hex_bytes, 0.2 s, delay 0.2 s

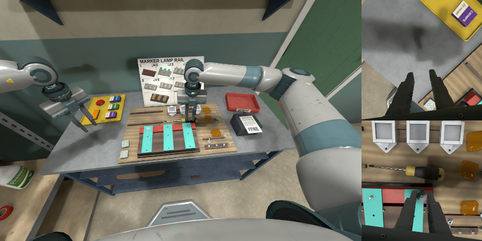R 51 479 436, 0 100 1, 100 0 -2, 21. L -416 431 340, 0 100 0, 53 0 85, 33. Base. Camera 579, 0 76 66, 100 0 0

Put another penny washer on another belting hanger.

7F67FC808800800800DB8800800800800800800BE1800800800
